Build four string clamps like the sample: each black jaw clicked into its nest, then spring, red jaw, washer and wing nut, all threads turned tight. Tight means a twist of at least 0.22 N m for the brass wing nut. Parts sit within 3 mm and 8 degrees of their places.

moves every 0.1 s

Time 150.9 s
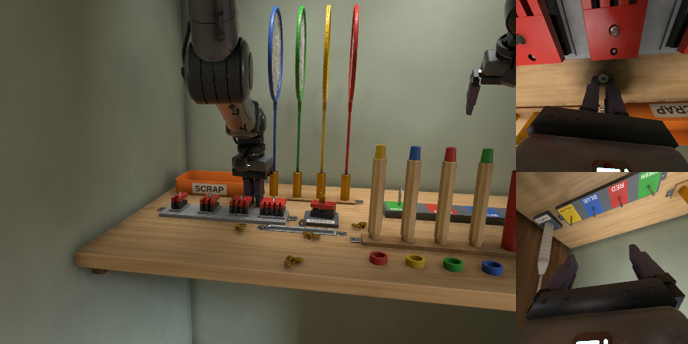C513 R626516458518582555406498534094e630498354 L500580496507599514410500543016e486498403

L499485500
L495479499500499500500
L488477497500498500500
L479478495500496500500
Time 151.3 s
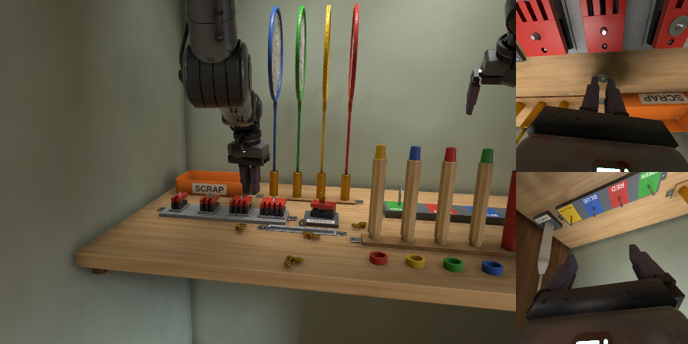C513 R626516458518582555406498534094e630499354 L496571495506599514409500541016e486499399

L469483493500495500500
L460489492500494500500
L454494490500492500500
L452496489500492500500
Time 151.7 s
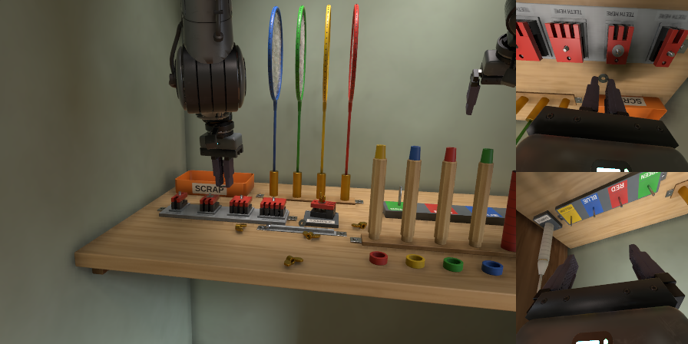C513 R626516458518582555406498534094e630499354 L478566491505599515405500531016e484500394

L453497489500493500500
L454497490500492501500
L459499491499493501500
L467501493499495500500
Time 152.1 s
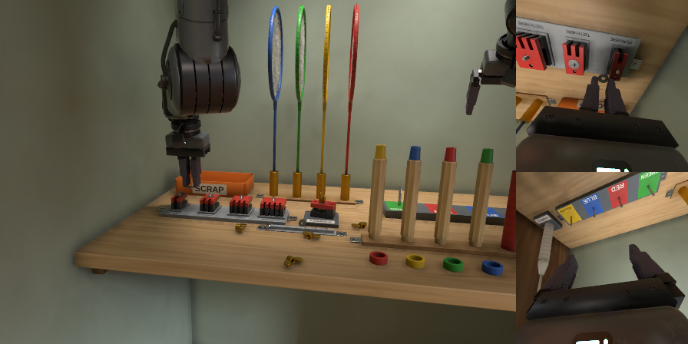C513 R626516458518582555406498534094e630498354 L458565487503599515402500521016e481501392

L478503496500496500500
L489504498
L495503498
hold
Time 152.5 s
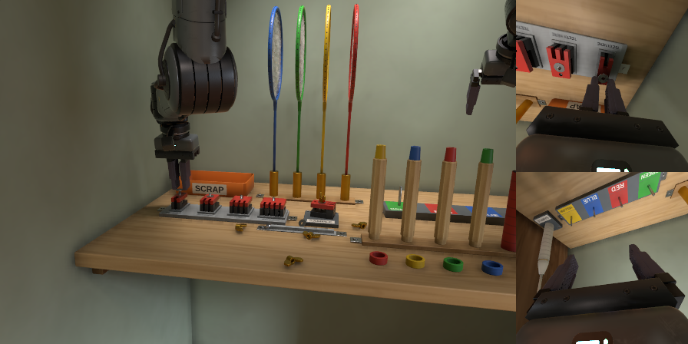C513 R626516458518582555406498534094e630498354 L454567486503599515402500518016e480501392

hold
hold
L501501501
L501501502
L501502502
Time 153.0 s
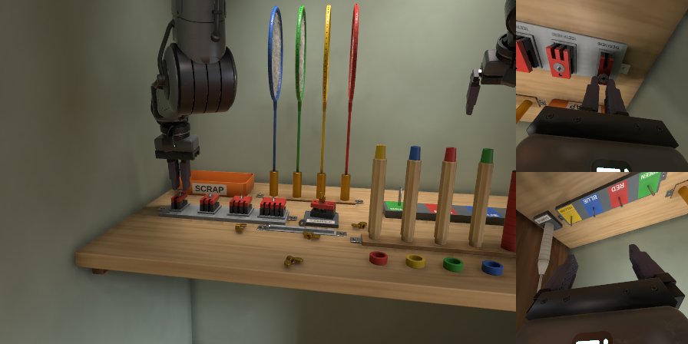C513 R626516458518582555406498534094e630498354 L454567486503599515402500518016e480501393

L500503501
L500503500
L500503500
hold
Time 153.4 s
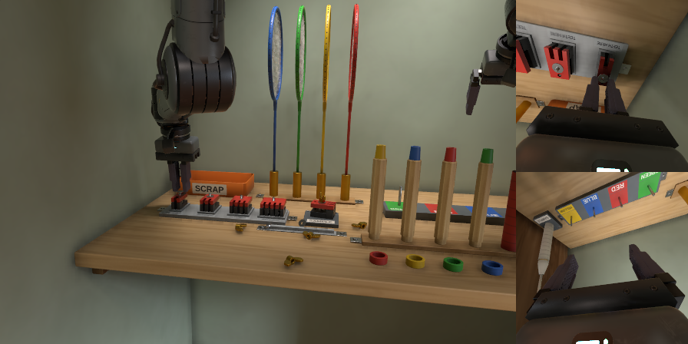C513 R626516458518582555406498534094e630498354 L454568486503599515402500518016e480501393

hold
hold
L500503500
L500505500500500500510
L500503500
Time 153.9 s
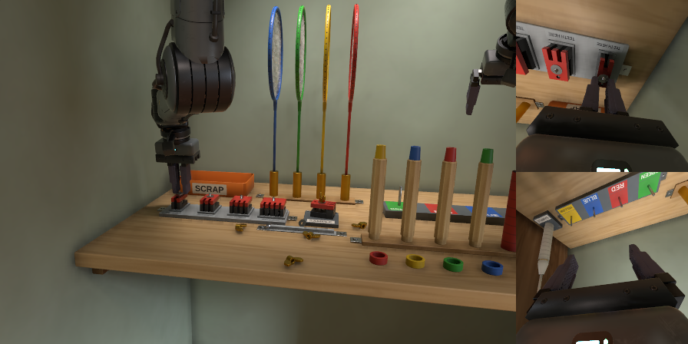C513 R626516458518582555406498534094e630498354 L454569486503599515402500518016e479501393

L500501500
hold
L500499500
L500494500
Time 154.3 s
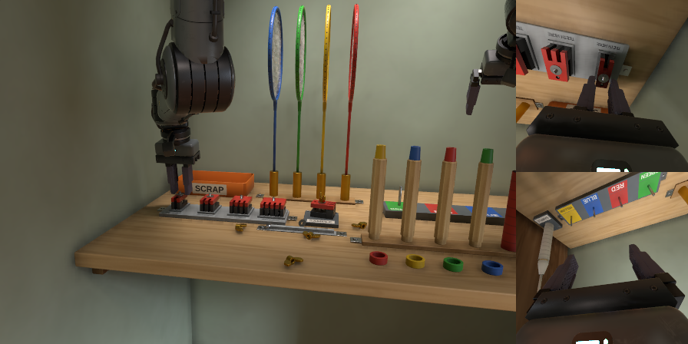C513 R626516458518582555406498534094e630498354 L454570486503599515402500518026e479501393

L501487499
L504480497500503500500
L509476495500507501497
L518482489499516502500
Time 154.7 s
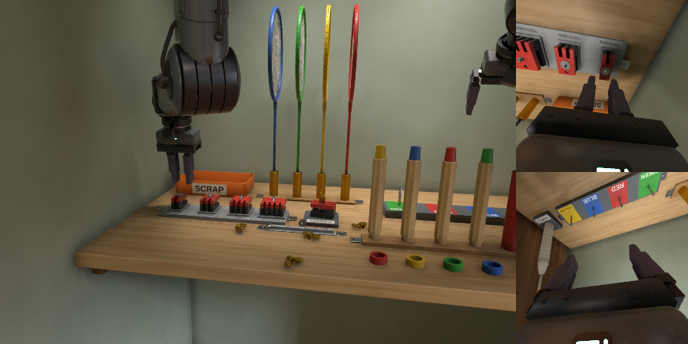C513 R626516458518582555406498534094e630498354 L456561485503599515403499523026e482501391

L529492482498525502500
L538503477498532502500
L544512473497538503500
L545515472497540503500
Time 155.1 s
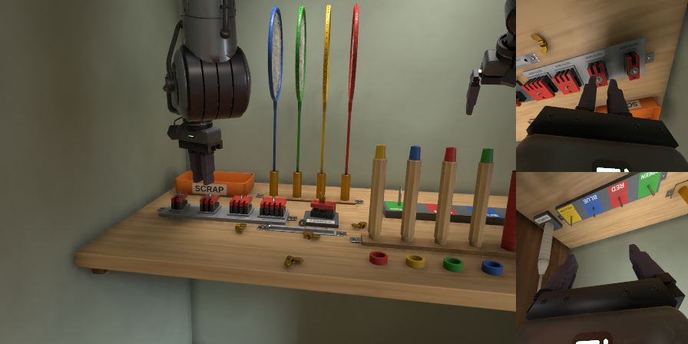C513 R626516458518582554406498534094e630499354 L472561475505599510425497566023e485502382

L545515471497540503500
L546515472498541503500
L545514472498540503500
L541513474497537502500
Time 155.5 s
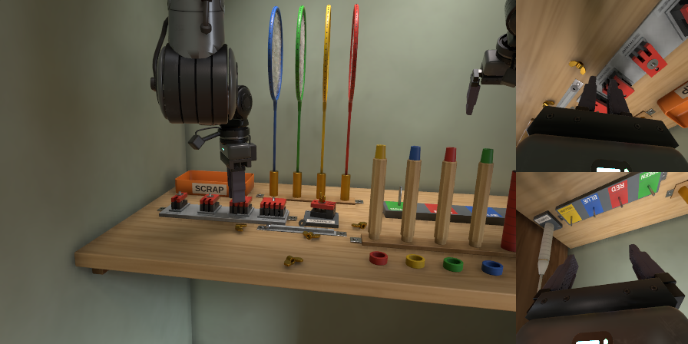C513 R626516458518582554406498534094e630499354 L490567464504600505471497596023e482502374

L536512478497532502500
L526509484498523502500
L516505490499515501500
L508503495500508500500
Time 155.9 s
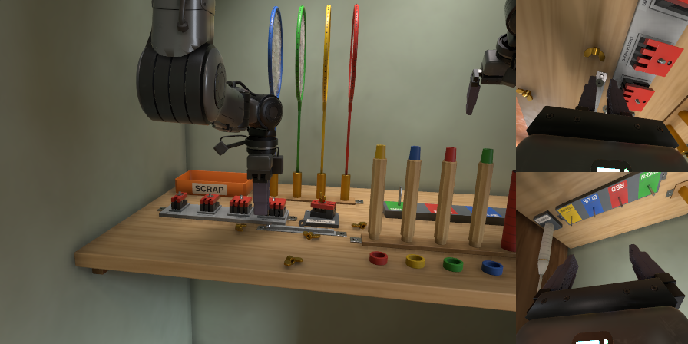C513 R626516458518582554406498534094e630498354 L503572455501600500514500599023e478502374

hold
hold
hold
hold
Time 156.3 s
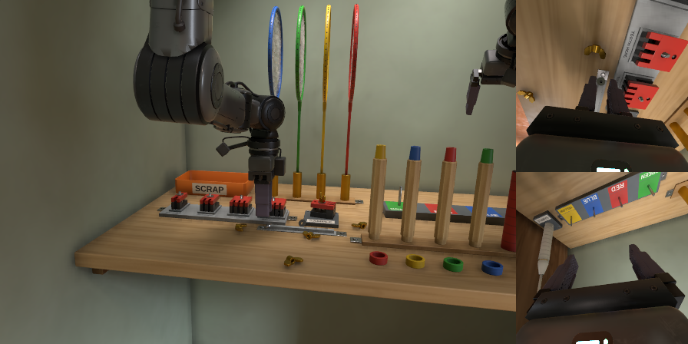C513 R626516458518582555406498534094e630498354 L505572454501600500518500598023e477502374

hold
L500504500
L500509500
L499513500
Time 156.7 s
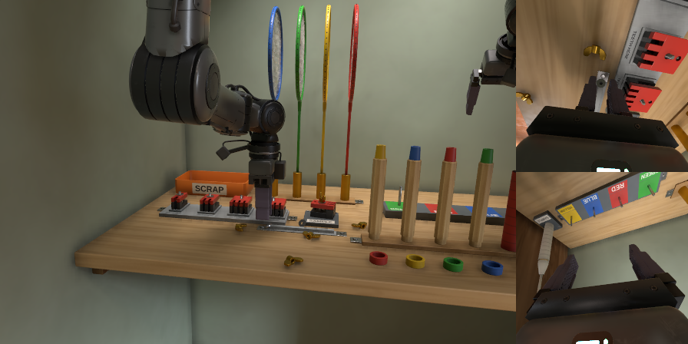C513 R626516458518582555406498534094e630498354 L505575454501600500518500598023e476502374

L499515500500500499500
L500512500
L500508500
L500504500
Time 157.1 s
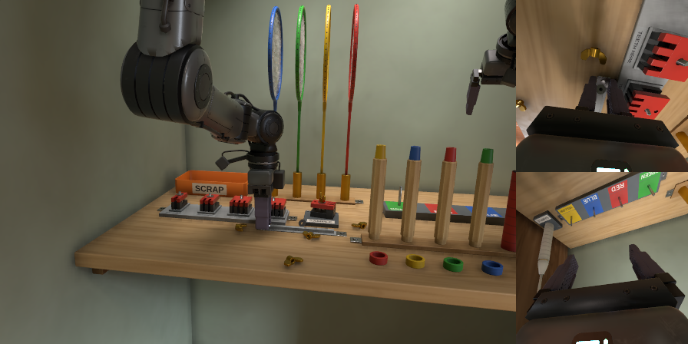C513 R626516458518582555406498534094e630498354 L505579454502600500518500598023e473502376

L500501500500500500490
hold
hold
hold
hold
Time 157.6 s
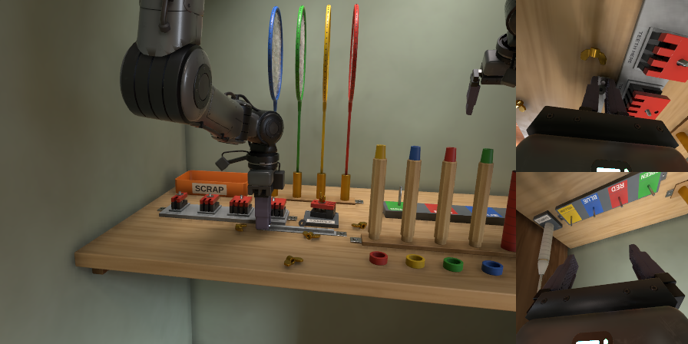C513 R626516458518582555406498534094e630498354 L505580454502600500518500598016e473502376

hold
L500499500
L500495500500500500496
L500489501
L498482503500500503500
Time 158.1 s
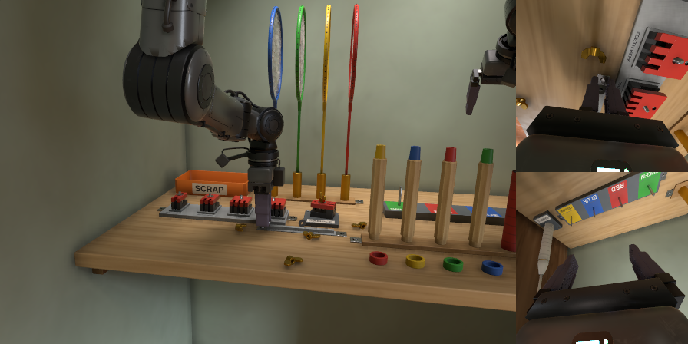C513 R626516458518582555406498534094e630498354 L505577455502600500518500598016e474502376

L495478507501500507500
L490477515502500514500
L484479523503500521500
L479485532505500528500
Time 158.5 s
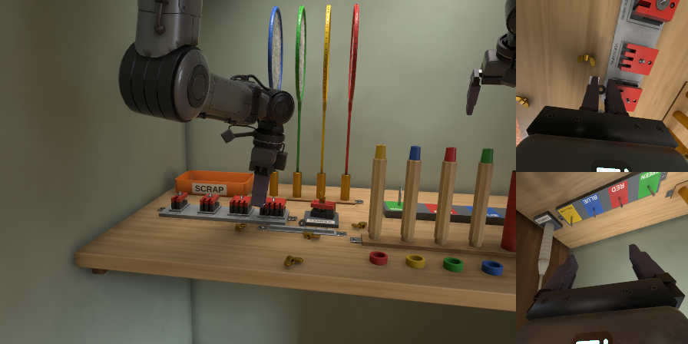C513 R626516458518582554406498534094e630498354 L500567461481598503518500598016e469501383

L476492536506500532500
L476496532505500529500
L482498524504501523500
L490501513502501514500
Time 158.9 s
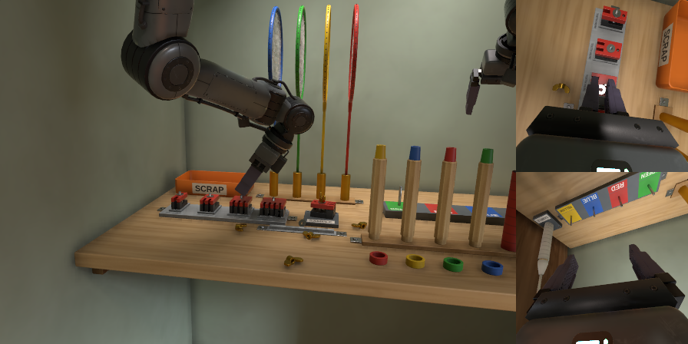C513 R626516458518582555406498534094e630498354 L490565475442580511518500598016e464494408

L496503506501500507500
L499502502
hold
L500500500
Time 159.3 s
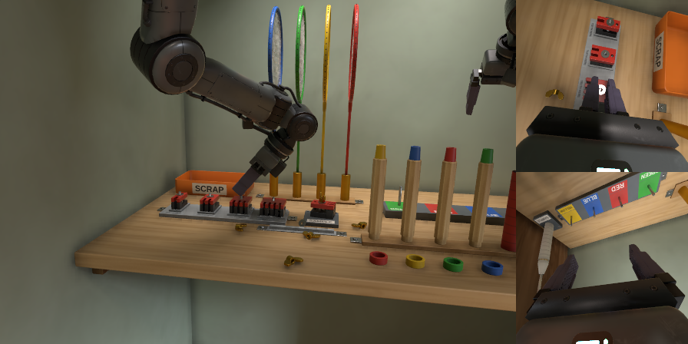C513 R626516458518582555406498534094e630498354 L489566476437577511518500598016e465492412

hold
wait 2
L500501500500500499500
L500503500
L500503499
